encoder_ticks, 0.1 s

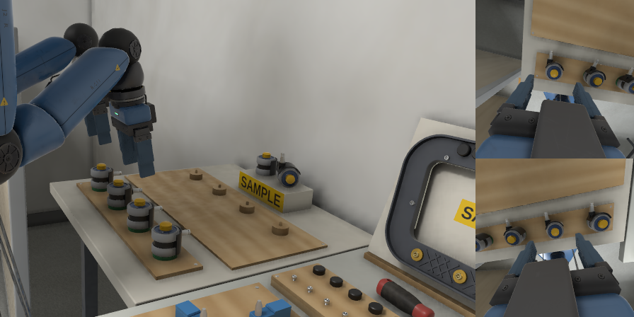R joints -34 -8 129 -6 -113 30, 348 -63 141, 17 0 -99, 1 -100 0, 80. L joints -4 -16 136 -1 -110 5, 347 198 141, 17 0 -99, 1 -100 0, 80. Torso joints 755. Base. Camera 19 -932 417, 52 81 -27, 85 -53 7
1666,1955,3519,1982,765,2395,80,1999,1866,3595,2039,795,2100,80,755,0,0,2048

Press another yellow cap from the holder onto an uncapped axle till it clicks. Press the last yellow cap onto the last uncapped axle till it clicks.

1666,1956,3519,1982,763,2395,80,1995,1865,3596,2034,796,2099,80,755,0,0,2048
